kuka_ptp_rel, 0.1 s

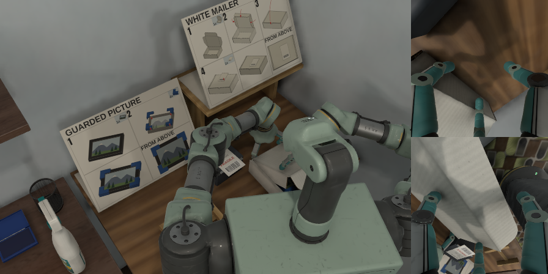R joints 63 46 -70 118 -149 115 63, 448 -204 995, 9 5 -99, -83 55 -5, 142, tips 0 -83 146, 70 41 147, -72 41 146. L joints 74 -9 -97 44 -129 71 63, 631 -106 914, 29 -13 -95, 89 40 22, 100, tips 0 58 147, 50 -30 147, -50 -29 147. Torso joints 490. Base. Camera -323 228 2056, 66 -9 -75, -14 -99 0

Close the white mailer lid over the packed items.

R: PTP_REL {A1 0.66, A2 -0.01, A3 -0.18, A4 -0.05, A5 0.47, A6 0.77, A7 -0.35}
R: GRIP(137.9)
R: SET_thumb({thumb_x 0.0, thumb_y 8.4, thumb_z 0.2})
R: SET_index({index_x -6.4, index_y -4.1, index_z 0.1})
R: SET_middle({middle_x 6.3, middle_y -3.0, middle_z -0.4})
L: PTP_REL {A1 0.04, A2 0.10, A3 -0.02, A4 0.23, A5 -0.04, A6 0.05, A7 0.12}
L: GRIP(99.8)
